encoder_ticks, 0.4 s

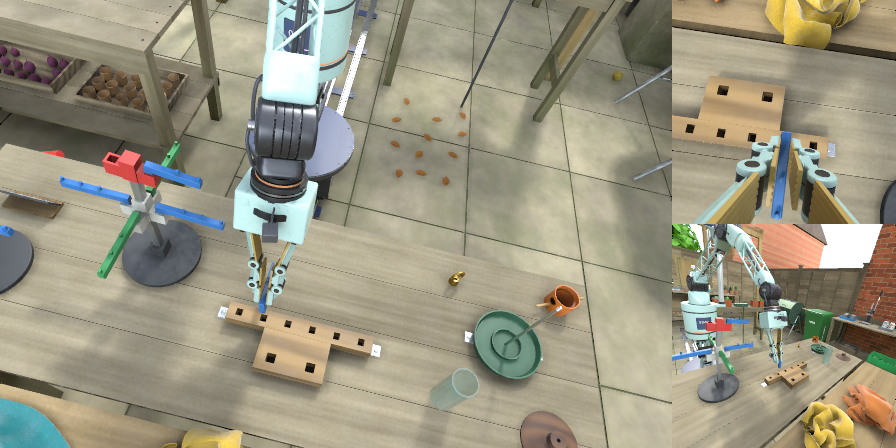R joints -10 55 78 -7 28 16, 1064 160 919, 34 0 -94, 0 -100 0, 11. Torso joints 159. Base. Camera 1386 271 1679, -56 -1 -83, -20 97 12
1936,2673,2934,1964,2365,2229,11,159,0,0,2048

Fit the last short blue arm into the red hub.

1936,2667,2933,1965,2371,2228,0,159,0,0,2048
